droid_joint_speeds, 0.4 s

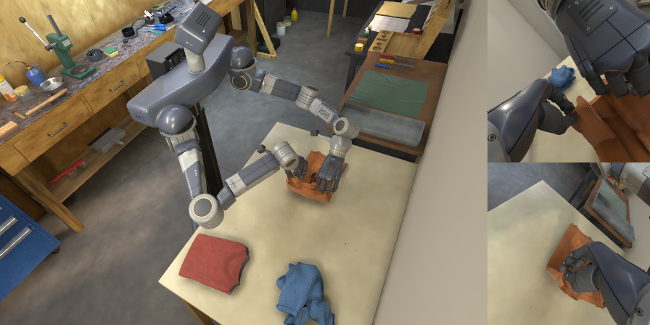R joints 35 79 -79 96 96 -76 -31, 430 -44 946, -1 -12 -99, 0 99 -12, 0, tips 15 50 120, 27 54 125, 5 58 126, -13 51 122, -28 52 109. L joints 14 72 -64 59 98 -72 -54, 558 -45 947, 0 -17 -99, 0 99 -17, 0, tips 15 -36 124, 21 -50 126, 7 -50 126, -12 -47 122, -28 -49 109. Torso joints 543. Base. Camera 724 -708 1859, -41 53 -75, 85 51 -10

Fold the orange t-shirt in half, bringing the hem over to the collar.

[-0.28, 0.13, 0.06, -0.09, -0.02, -0.03, 0.22, 1.00, 0.000, 0.000, 0.000, 0.000, 0.000, 0.000, 0.000, 0.000, 0.000, 0.000, 0.000, 0.000, 0.000, 0.000, 0.000, 0.21, 0.01, 0.04, 0.11, 0.11, -0.10, -0.07, 1.00, 0.000, 0.000, 0.000, 0.000, 0.000, 0.000, 0.000, 0.000, 0.000, 0.000, 0.000, 0.000, 0.000, 0.000, 0.000, 0.001, 0.000, 0.000, 0.000]
